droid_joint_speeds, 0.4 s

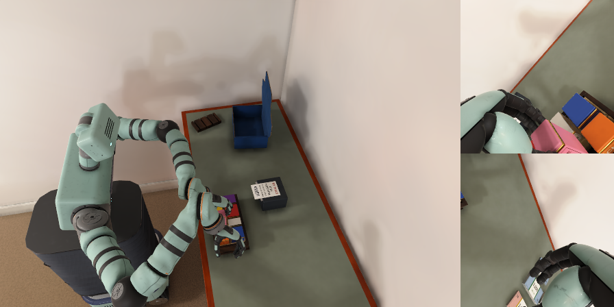R joints 100 89 -52 103 121 -131 72, 536 -402 1052, -20 -43 -88, 98 -6 -19, 40, tips 13 13 104, 20 65 105, 5 66 105. L joints 125 7 -80 65 101 -103 119, 547 -189 930, 1 1 -100, -100 -2 -1, 32, tips 13 -16 105, 20 -60 106, 5 -60 105. Torso joints 126. Base. Camera 478 -786 1956, 12 65 -75, 98 -18 0

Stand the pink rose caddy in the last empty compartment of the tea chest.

[0.00, 0.00, 0.00, 0.00, 0.00, 0.00, 0.00, 0.51, 0.000, 0.000, 0.000, 0.000, 0.000, 0.000, 0.000, 0.000, 0.000, -0.06, 0.00, -0.06, 0.09, -0.11, 0.05, 0.07, 0.79, 0.000, 0.000, 0.000, 0.000, 0.000, 0.000, 0.000, 0.000, 0.000, 0.000, 0.000, 0.000, 0.000]
